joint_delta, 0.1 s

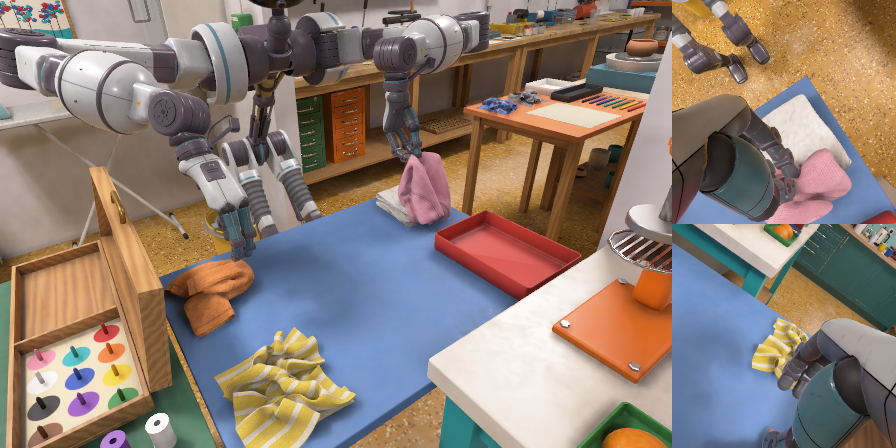R joints -19 109 45 109 74 -50 43, 740 -431 157, -1 0 -100, 100 0 -1, 50, tips 21 23 153, 29 93 155, 6 94 154. L joints 130 43 -92 120 90 -88 -103, 656 111 173, 69 0 -73, 73 0 69, 0, tips 23 -54 151, 33 -70 154, 6 -67 153. Torso joints 363. Base. Camera 1411 -623 585, -73 46 -51, 55 83 -5

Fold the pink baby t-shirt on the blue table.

R500500500500499500500499t500500500i501500500m500500500 L492507494529474508523500t503473487i496522490m500508496 B500500500
